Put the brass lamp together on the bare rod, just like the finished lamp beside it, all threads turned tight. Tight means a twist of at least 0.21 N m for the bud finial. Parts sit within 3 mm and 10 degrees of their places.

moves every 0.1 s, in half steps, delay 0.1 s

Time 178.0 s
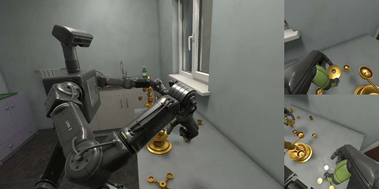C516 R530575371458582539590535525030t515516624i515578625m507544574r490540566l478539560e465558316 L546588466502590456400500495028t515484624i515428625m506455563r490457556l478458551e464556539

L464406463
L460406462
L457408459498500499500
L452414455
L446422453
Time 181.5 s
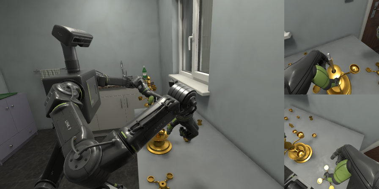C516 R530575371458582539590535525030t515516624i515578625m507544574r490540566l478539560e465557316 L517582438501590456400499494028t515484624i515428625m506455563r490457556l478458551e472553530

hold
Lt500492499i501508499
Lt499500500i500501500
Lt500502500i500498500
Lt500504500i500496500
Lt500509500i500487500m500501503r500501502l500501501
Lt500511500i500486500m500501506r500502505l501502505
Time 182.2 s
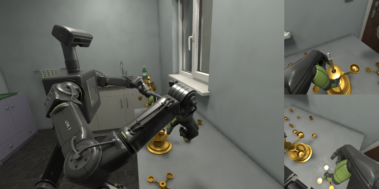C516 R530575371458582539590535525030t515516624i515578625m507544574r490540566l478539560e465557316 L517582438501590457400499494032t515487624i515425626m506455563r490457556l478458551e472553530

Lt500506500m500500506r500501504l501501504
Lt500501500m500500506r500502506l501502504
L498494508500498500500m500501505l501501504
L498490520502496501500m500501504r500501504l501500504
L500490538502492501500
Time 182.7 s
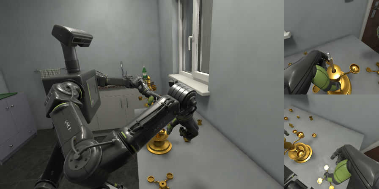C516 R530575371458582539590535525030t515516624i515578625m507544574r490540566l478539560e465557316 L517582439502590457400499493046t515495624i515411626m506456573r490460564l479461557e471553531

L504494554501490498500i500501500r500500502
L509508568503486499500l500500501
L518524581502484501500e458498545
L524540588502482501500e454502544
L528552589504480501500
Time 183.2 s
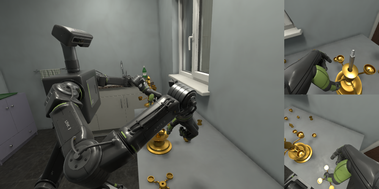C516 R530575371458582539590535525030t515516624i515578625m507544574r490540566l478539560e465557316 L520583453506591459401499483046t515495624i515412626m506456574r490460566l479461560e464552540

R497498501 L532562584504478501500
L535566579504478499500
L535570573504478499500
L537572569504476499500
L537572569504474501500e492520498
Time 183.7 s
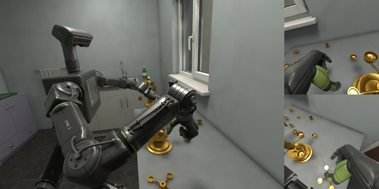C516 R530575371458582539590535525030t515516624i515578625m507544574r490540566l478539560e465557316 L529600476513592464407499464046t515495624i515412626m506456574r490460566l479461560e454557547

L534570570504472501500e496518494
L530566564504474501500e496522492
L524560554502476501500e500524487
L519552540502478501500e505522485
L513540523503482499500
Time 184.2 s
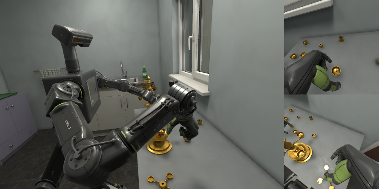C516 R530575371458582539590535525030t515516624i515578625m507544574r490540566l478539560e465557316 L538620493519594470418499443046t515495624i515412626m506456574r490460566l479461560e452563545

L507528511503488499500
L503510503
hold
hold
hold
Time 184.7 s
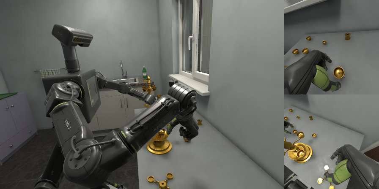C516 R530575371458582539590535525030t515516624i515578625m507544574r490540566l478539560e465557316 L541626497522594474423500436046t515495624i515412626m506456574r490460566l479461560e453566543

L502510494501500503500t500496500i500504500
L506524487
L506530487t500496500
L505530491t500496500i500504500
L503522497t500496500i500504500
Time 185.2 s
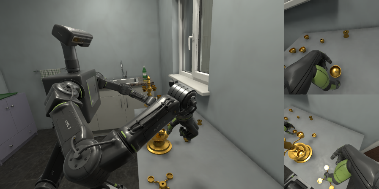C516 R530575371458582539590535525030t515516624i515578625m507544574r490540566l478539560e465557316 L542631495521594474423500436040t515491624i515416626m506456574r490460566l479461560e455568540

L499512497t500496500i500504500
L498504499t500497500i500505500
Lt500497500i500505500
Lt500496500i500505500
Lt500496500i500506500
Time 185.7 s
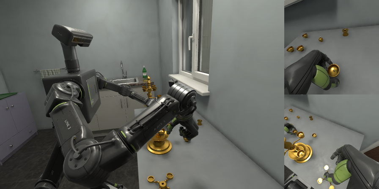C516 R530575371458582539590535525030t515516624i515578625m507544574r490540566l478539560e465557316 L543634494521594474423500436030t515485624i515423626m506456574r490460566l479461560e455570538

Lt500496500i500506500
Lt500496500i500506500
Lt500499500i500502500
Lt501496499i501506498r500500499l500500499
Lt501490498i502511497m500500497r500500497l500500497
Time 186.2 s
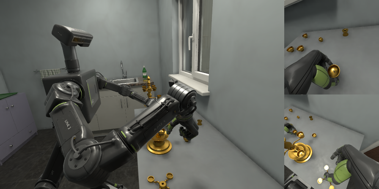C516 R530575371458582539590535525030t515516624i515578625m507544574r490540566l478539560e465557316 L543634494521594474423500436025t515482625i515428626m506456574r490460566l479461560e455570538

Lt501486498i502514497l501500497
Li501512498m500500497r500500497
Lm500500497r500500497l501499498
Li501513497m500500497l501500498
Lm500500497r500500497l500500498
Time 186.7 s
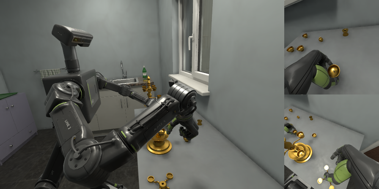C516 R530575371458582539590535525030t515516624i515578625m507544574r490540566l478539560e465557316 L543634494521594474423500436023t515481624i515430626m506456569r490460562l479460556e455570538

Lm500500497l500500498
L497494501m500500497r500499497l500500498
L497490501
L499486502m500499497r500499498l500499498
L497486501
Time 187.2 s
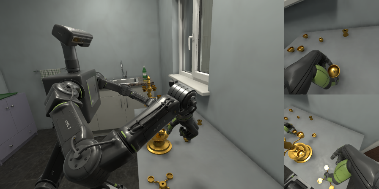C516 R530575371458582539590535525030t515516624i515578625m507544574r490540566l478539560e465557316 L542633494521594474423500436023t515481624i515430625m506456565r490459558l479460553e455570538

L498484499
L498480499r500499499l500499499
L494474498500502500500
L489466496500506500500e500482513
L480458489500508500500r499499499e496478518
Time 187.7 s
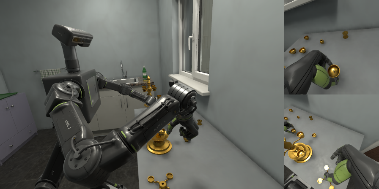C516 R530575371458582539590535525030t515516624i515578625m507544574r490540566l478539560e465557316 L542628493521594474423500437023t515481624i515430625m506455563r490458556l478459551e455568539

L468452483500512500500e491478520
L454448472500514500500e489478522
L445442467500516500500
L440438466500520500500
L440430466500524500500
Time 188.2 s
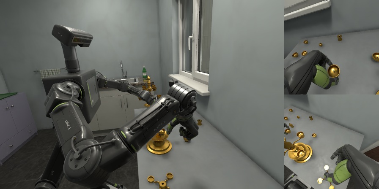C516 R530575371458582539590535525030t515516624i515578625m507544574r490540566l478539560e465557316 L531615487518594472415500447023t515481624i515430625m506455563r490458556l478458551e453562545

L442428466498528499500
L446428466498528499500
L449434462499526502500
L450444459499522502500e504476506
L456458460500518500500t499487497r500499500e508482502
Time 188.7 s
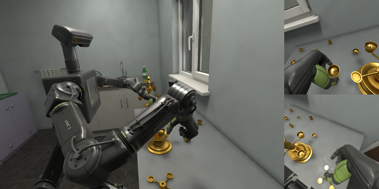C516 R530575371458582539590535525030t515516624i515578625m507544574r490540566l478539560e465557316 L516597477510594468405500468023t515481624i515430625m506455563r490458556l478458551e449555551

L464472463500516500500e511488497
L474488470500514500500
L485500480500510500500
L493504489
L497500497497502501500
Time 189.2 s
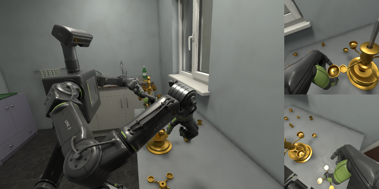C516 R530575371458582539590535525030t515516624i515578625m507544574r490540566l478539560e465557316 L510593468507594467402500480023t514481624i515430625m506455563r490457556l478458551e451553550

L497498501
hold
hold
Lt502487498
L501498496
L506500489
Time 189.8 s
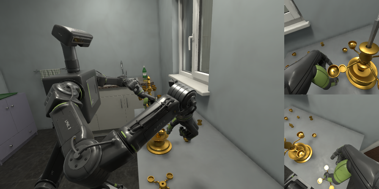C516 R530575371458582539590535525030t515516624i515578625m507544574r490540566l478539560e465557316 L509593468506594466402499481023t514481624i515430625m506455563r490457556l478458551e451553550

L511500480
L514502475498498499500
L515502473
L512506477
L507506485
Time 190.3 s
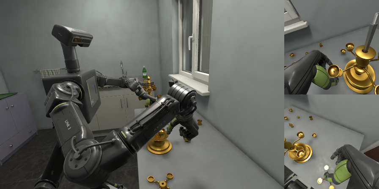C516 R530575371458582539590535525030t515516624i515578625m507544574r490540566l478539560e465557316 L513594463506594466402499480023t515481624i515430625m506455563r490457556l478458551e456555546

L502506494
L499508502
L497512501
L497514501
L497512501499500502500
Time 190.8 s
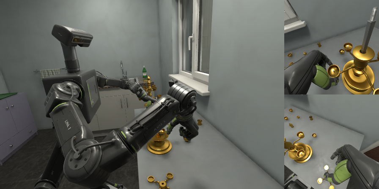C516 R530575371458582539590535525030t515516624i515578625m507544574r490540566l478539560e465557316 L514597461506594466402499480023t515481624i515430625m506455563r490457556l478458551e458557544

L497506501
hold
L497500501
hold
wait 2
R494508498501500496500t500497500i500503500 Lt500493499i501506499
